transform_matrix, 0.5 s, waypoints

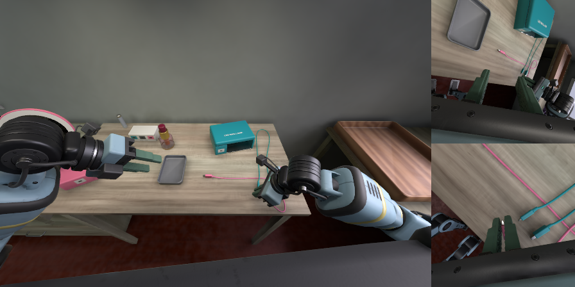R 393 -175 39, 22 28 -93, 78 -62 0, 7. L 426 151 210, 30 -59 -75, 4 -78 63, 46. Base. Head -5 47. Camera 183 -7 536, 68 -6 -73, -9 -100 0
right matrix: 0.581 0.782 0.224 0.393 0.729 -0.623 0.283 -0.175 0.361 -0.001 -0.932 0.039; gripper: 0.007
left matrix: 0.953 0.043 0.301 0.426 0.222 -0.776 -0.591 0.151 0.208 0.629 -0.749 0.210; gripper: 0.046
base: 0.000 0.000 0.000
head: -0.088 0.819

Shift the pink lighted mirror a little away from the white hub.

right matrix: 0.489 0.850 0.194 0.399 0.788 -0.526 0.321 -0.156 0.375 -0.004 -0.927 0.015; gripper: 0.000
left matrix: 0.963 0.086 0.256 0.422 0.230 -0.755 -0.613 0.082 0.141 0.650 -0.747 0.228
